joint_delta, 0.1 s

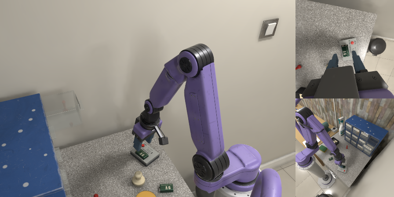R joints -49 78 14 139 6 13 -11, 347 -40 89, 22 -10 -97, -41 -91 0, 46. Camera 62 661 878, 28 -74 -61, -93 -36 1

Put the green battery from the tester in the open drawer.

R504497544507536450462500
